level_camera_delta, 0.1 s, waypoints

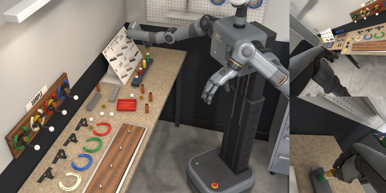R -20 1290 2234, 0 100 2, 95 -1 31, 0, tips 15 37 123, 24 55 126, 6 44 121, -14 42 56. L 280 888 1116, 0 100 0, 90 0 44, 96, tips 17 13 122, 29 -106 123, 6 -107 125, -18 -107 121. Base. Camera 2318, -2 63 78, 100 3 0

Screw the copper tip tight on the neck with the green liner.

R500499501499499500500t500498500i500500500m500502500r500500500 L500500501 B500500500
